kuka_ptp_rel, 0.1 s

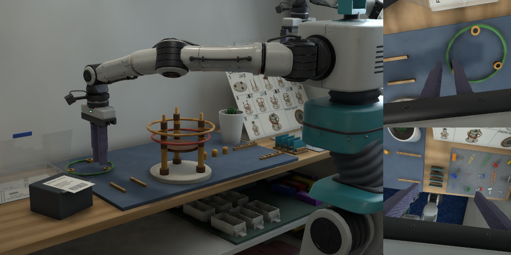R joints 117 46 -94 100 -69 102 -124, 435 -220 304, 0 0 -100, 0 -100 0, 128. L joints 91 47 -115 41 -71 75 -98, 560 518 62, 0 0 -100, 100 1 0, 24. Torso joints 389. Base. Camera -804 1261 552, 75 -61 -25, -63 -78 0

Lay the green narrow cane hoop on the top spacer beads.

L: PTP_REL {A1 -0.46, A2 -0.24, A3 0.10, A4 -0.42, A5 0.10, A6 -0.25, A7 -0.16}
